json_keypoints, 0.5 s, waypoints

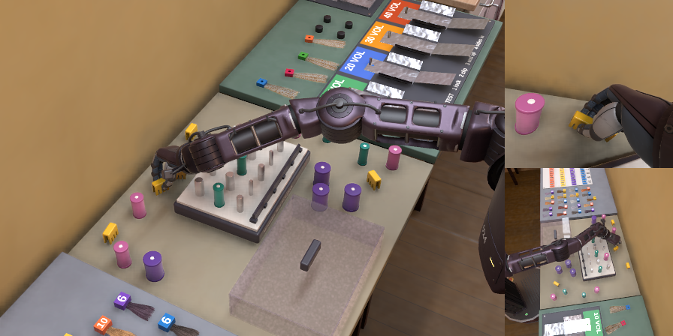R 738 -265 28, 30 3 -95, 55 -82 15, 14, tips 13 25 105, 20 51 106, 5 51 105, -9 34 56, -18 33 50. Base. Camera 492 725 1049, 4 -71 -70, -100 -4 -1
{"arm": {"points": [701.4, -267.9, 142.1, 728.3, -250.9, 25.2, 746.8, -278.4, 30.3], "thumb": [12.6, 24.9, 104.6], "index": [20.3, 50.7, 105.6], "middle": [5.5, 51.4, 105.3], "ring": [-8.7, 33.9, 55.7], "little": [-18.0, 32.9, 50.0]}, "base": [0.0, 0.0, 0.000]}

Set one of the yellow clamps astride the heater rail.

{"arm": {"points": [674.0, -275.3, 203.0, 704.9, -260.9, 87.5, 716.8, -276.7, 90.5], "thumb": [13.6, 38.9, 100.6], "index": [19.2, 43.5, 103.2], "middle": [4.5, 45.1, 102.9], "ring": [-8.7, 33.9, 51.6], "little": [-17.0, 33.9, 46.5]}, "base": [0.0, -0.1, 0.000]}
